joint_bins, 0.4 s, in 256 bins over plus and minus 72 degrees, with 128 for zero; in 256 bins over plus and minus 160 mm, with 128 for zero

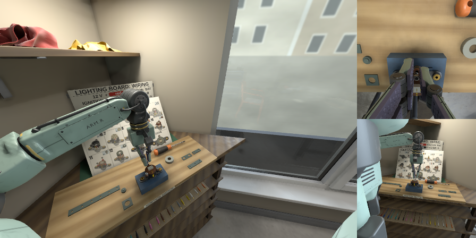R joints -47 110 70 111 -120 -101 -77, 609 -101 114, -6 0 -100, 10 -99 0, 8. Torso joints 585. Base. Camera 236 -44 483, 77 -43 -47, -48 -87 0

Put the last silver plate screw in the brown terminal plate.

128 127 129 128 128 128 128 12 128 128 128 128
